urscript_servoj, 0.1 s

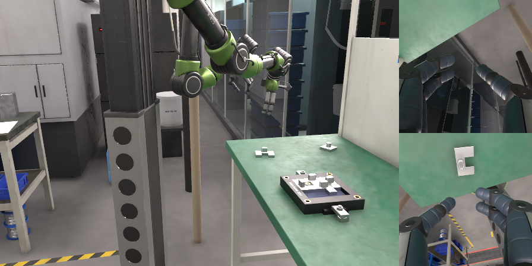R joints -59 40 52 29 -69 143, 352 357 206, -17 -9 -98, 9 -99 7, 29, tips 0 -23 145, 12 23 147, -12 22 146. L joints 45 -15 134 -45 -108 -77, 241 507 270, 20 34 -92, -93 37 -6, 32, tips 0 25 146, 12 -24 146, -12 -24 147. Torso joints 840. Base. Camera 310 -1100 549, -17 94 -29, 99 17 -2
servoj([-1.0298, 0.6949, 0.9087, 0.5142, -1.1972, 2.4909]) # right
rq_move(197) # right
set_thumb([0.000, -0.023, 0.145]) # right
set_index([0.012, 0.023, 0.147]) # right
set_middle([-0.012, 0.022, 0.146]) # right
servoj([0.7897, -0.2692, 2.3389, -0.7778, -1.8889, -1.3371]) # left
rq_move(191) # left
set_thumb([0.000, 0.025, 0.146]) # left
set_index([0.012, -0.024, 0.146]) # left
set_middle([-0.012, -0.024, 0.147]) # left
set_torso([0.840])
set_base([0.000, 0.000, 0.0000])

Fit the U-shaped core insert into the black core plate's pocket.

servoj([-1.0304, 0.6962, 0.8985, 0.5159, -1.1898, 2.4867]) # right
rq_move(198) # right
set_thumb([0.000, -0.022, 0.145]) # right
servoj([0.7911, -0.2724, 2.3333, -0.7754, -1.8821, -1.3319]) # left
set_thumb([0.000, 0.026, 0.146]) # left
set_torso([0.821])
set_base([0.000, 0.000, 0.0002])
